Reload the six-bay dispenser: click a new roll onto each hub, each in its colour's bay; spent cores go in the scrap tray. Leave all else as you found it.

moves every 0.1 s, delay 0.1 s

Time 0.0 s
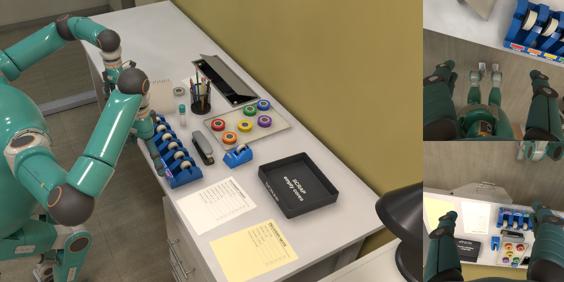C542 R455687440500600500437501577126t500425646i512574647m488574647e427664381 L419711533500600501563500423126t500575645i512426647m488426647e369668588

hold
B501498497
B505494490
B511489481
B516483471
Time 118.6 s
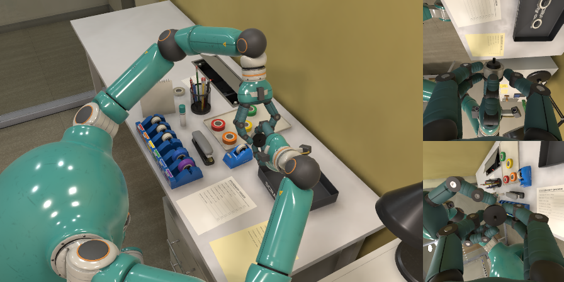C542 R530672441472540587510591461025t500479644i512522646m488521646e515686333 L531671442511591461595502530037t500527645i512474646m488472647e472644512

Lt500506500m500495500
hold
Lt500502500
hold
R501499498 L499497502
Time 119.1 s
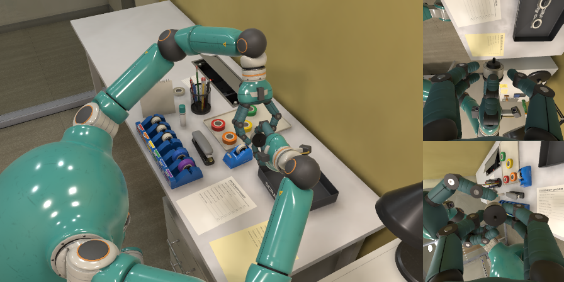C542 R530672441472540587510591461025t500479644i512522646m488521646e515687333 L531671442511591461595502530049t500533645i512468646m488467647e472644512

R502499496499500500500 L499492505
R505506492495501499500 L499492514501499501500
R509516489490501499500 L500497524502497502500t500503500i500497500m500498499
R515529487483502498500 L502508536503494503500t500505500i500495500m500495499
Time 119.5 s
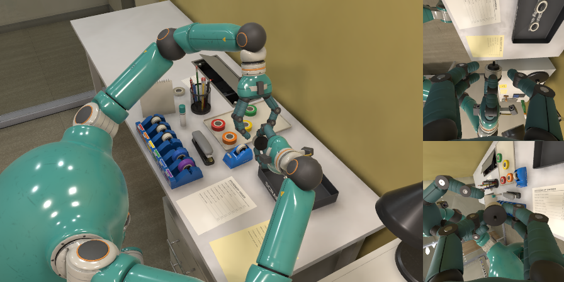C542 R532674438473545585511589456025t500479644i512522646m488521646e515686333 L530668446510592462595503531049t500534645i512467646m488467647e471643513

R519540485477503497500t500541475i500464481m500463481 L503519545504492504500m500496500
R522544481474503497500 L504526550504492505500
R524543477473504496500 L504528551504492505500
R525539473472505495500 L504528551504491504500e488510520
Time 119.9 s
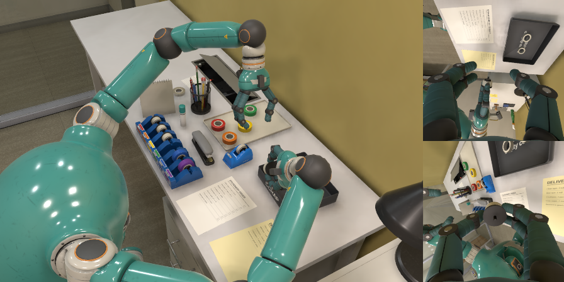C542 R541692430478572566511569428025t500479644i512521646m488521646e515681334 L532677466508594468590506542058t500538645i512463646m488463647e467647521

R527536470472505495500 L504528552505491504500
R527530467472505494500 L504527551505491504500
R528526465472506494500 L504528551505490504500
R527519466474506493500 L504527551505491503500
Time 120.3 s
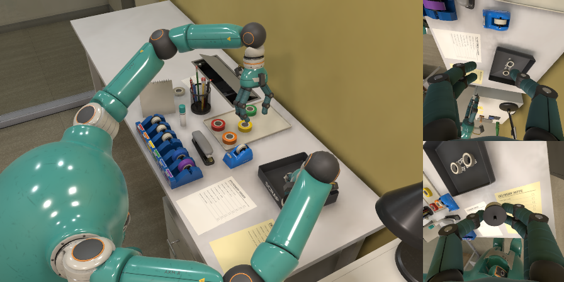C542 R553707416490595531509532406025t500479644i512521646m488521646e516676340 L534689489506597475583509555058t500538645i512463646m488463647e463653529

R524513468477505493500 L504526551505491503500
R517508477483504495500 L504526551505490503500
R510504486490502497500 L504527552506491503500e497508506
R505502494 L504527552506491503500e499508504
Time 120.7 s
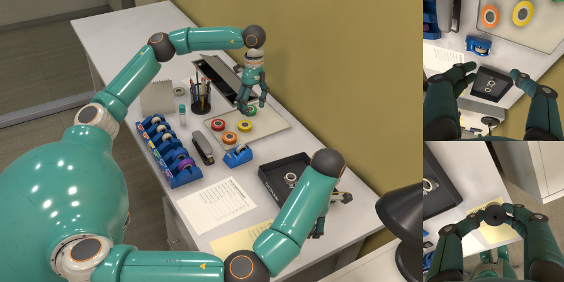C542 R562712403499600502503502400025t500479644i512521646m488521646e516672345 L535701512505598483574508567058t500538645i512463646m488463647e460658534

R502500499499500499500 L504525551505490502500e501508503
L504526552505490502500
L504526553506491502500
L505526552506491502500
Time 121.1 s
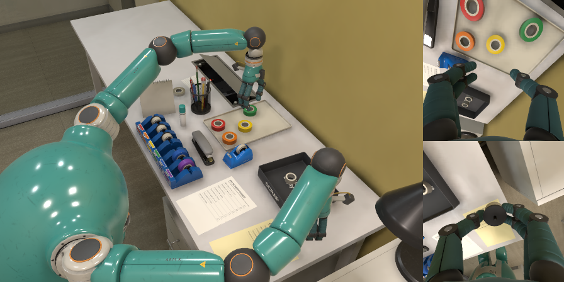C542 R563713402500600500503500400025t500479644i512521646m488521646e516672346 L537712536503600491563505577058t500538645i512463646m488463647e461662535

L504526551505490502500
L503526542505492501500
L503525532504494501500
L502519519
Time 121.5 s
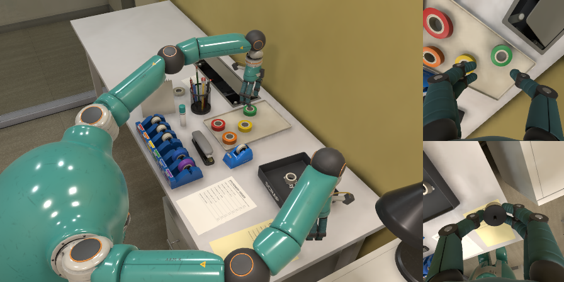C542 R563713402500600500503500400025t500479644i512521646m488521646e516672346 L539724556501600498553501585058t500538645i512463646m488463647e466669533

L501514508501498500500
hold
L500502500
hold
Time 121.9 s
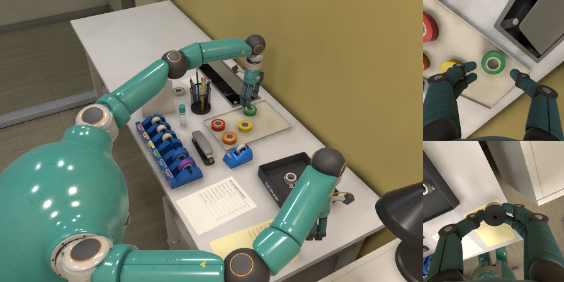C542 R563713402500600500503500400025t500479644i512521646m488521646e516672346 L539729560500600499550500586058t500538645i512463646m488463647e469673532

hold
hold
L500505499
L500512499
L500519500
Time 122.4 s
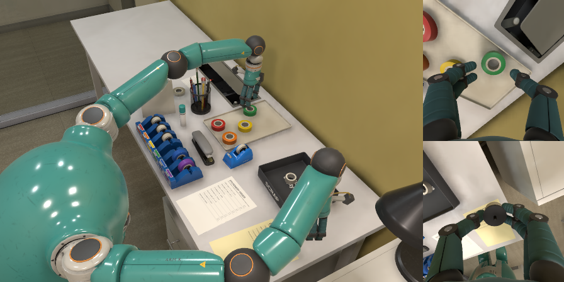C542 R563713402500600500503500400025t500479644i512521646m488521646e516672346 L539730559500600500550500586058t500538645i512463646m488463647e469673533

L500522501
L500519500
L500512500t500496500i500504500m500504500
L500506500t500488500i500512500m500512500
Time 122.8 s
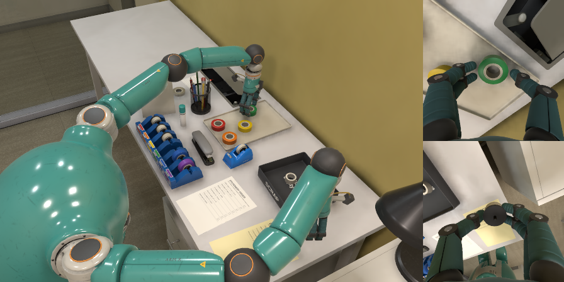C542 R563713402500600500503500400025t500479644i512521646m488521646e516672346 L539739559500600499550500586058t500538645i512463646m488463647e468677534

Lt500488500m500512500
L500501500i500507500m500512499
Lt500496499i500502500m500502499
Lt500490497i500506498m500506498
Lt500484495i500511497m500510497
Lt500483495i500512497m500512497
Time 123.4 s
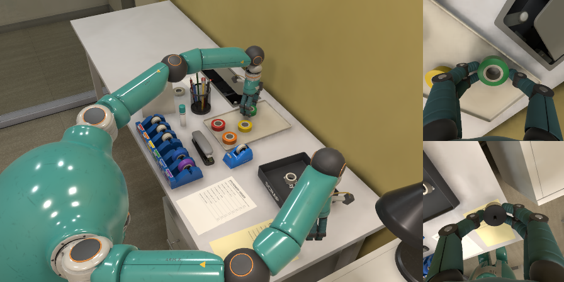C542 R563713402500600500503500400025t500479644i512521646m488521646e516672346 L539740559500600499550500586047t500533646i512468647m488469647e468677534

Li500513498m500513497
Lt500484496
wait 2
L500494500
L500486499
L500476492498502499500
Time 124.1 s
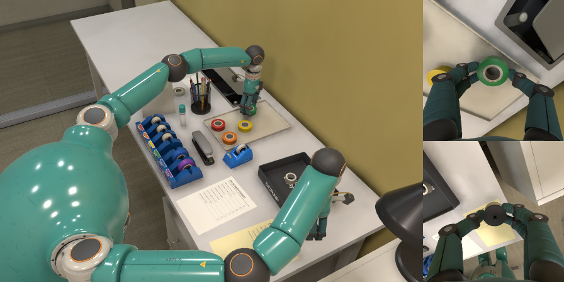C542 R563713402500600500503500400025t500479644i512521646m488521646e516672346 L539738559500600499550500586046t500532645i512468647m488469647e468677534

L499470482494504498500
L498472467489505496500
L498476454485507494500
Rt500540476i500463481m500463480 L497477448483509492500e478489513
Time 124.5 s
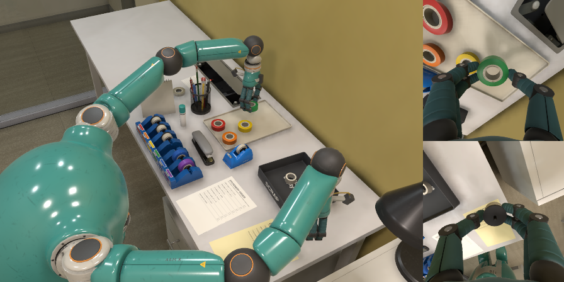C542 R563713402500600500503500400025t500479644i512521646m488521646e516672346 L539726548504599488556508582046t500532645i512468647m488469647e465672536

L497477446483509492500
L497476445482509491500
L497475445481509491500
L496474447482509490500
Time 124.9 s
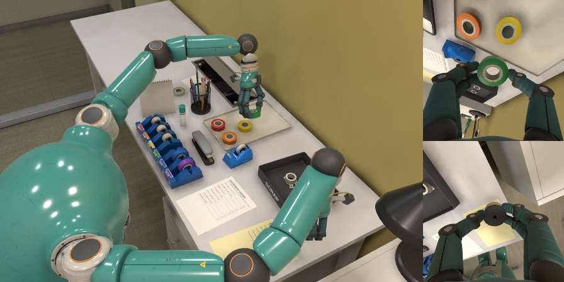C542 R563713402500600500503500400025t500479644i512521646m488521646e516672346 L537716524513591461568520570046t500532645i512468647m488469647e456668541

L495473448482509489500
L494471448481509488500
L495471450482508487500e487500506
L494469451482507486500e488498505
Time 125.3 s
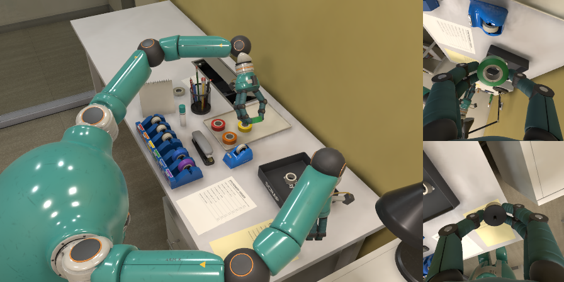C542 R563713402500600500503500400025t500479644i512521646m488521646e516672346 L535704500520575437581524554046t500532645i512468647m488469647e449669544

L493467451481507486500
L492466453480506485500
R500500500 L490464454480506483500
L488463456480505482500
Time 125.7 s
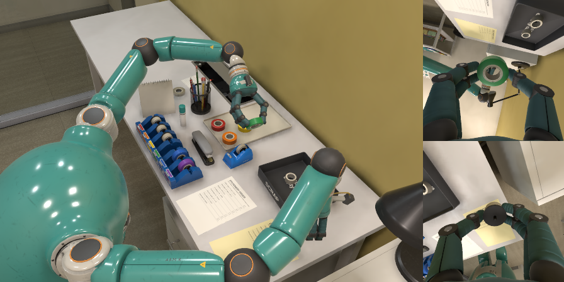C542 R563713402500600500503500400025t500479644i512521646m488521646e516672346 L532688478527548417590518539046t500532645i512468647m488469647e444669546

L488464458480504482500
L491471463483503485500
L495479468487502488500
L499489477492501493500
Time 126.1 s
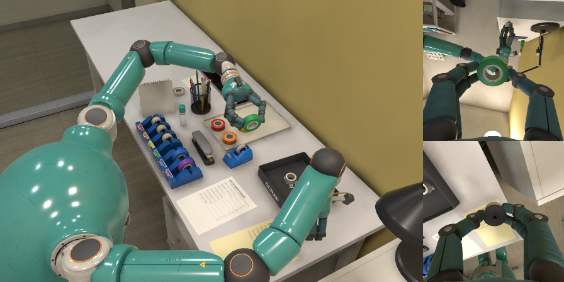C542 R563713402500600500503500400025t500479644i512521646m488521646e516672346 L527673460530517406595505531046t500532645i512468647m488469647e442672548

L501497486
L501500494499500499500
hold
hold
